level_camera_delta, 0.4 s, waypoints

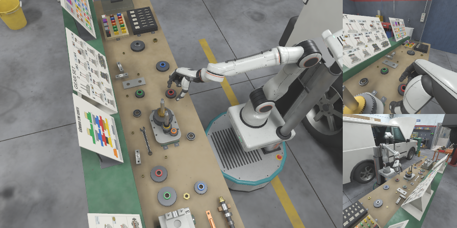R 23 1121 830, -42 88 -22, -46 0 89, 48, tips 21 19 177, 21 114 178, 9 62 105, -14 57 94, -30 56 84. Base. Camera 2060, 1 85 52, 100 -1 0

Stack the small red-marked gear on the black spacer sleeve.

R515536537501517500501t500500500m500500500r500500500l500500500 B500500500
